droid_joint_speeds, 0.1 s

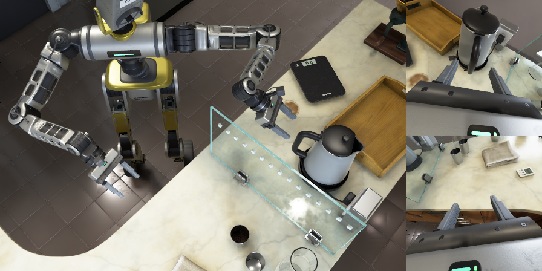R joints 68 31 -63 96 -112 52 5, 557 9 134, 47 67 -58, 82 -58 0, 71. L joints 127 87 -116 115 -137 100 85, 408 554 211, 32 73 -60, 92 -40 -1, 71. Torso joints 439. Camera 1080 254 1334, -50 1 -86, 5 100 -2

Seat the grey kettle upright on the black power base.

[0.00, 0.00, 0.00, 0.01, 0.00, 0.00, 0.00, 0.35, -0.02, 0.02, -0.01, 0.03, -0.02, 0.00, 0.03, 0.35, 0.000]
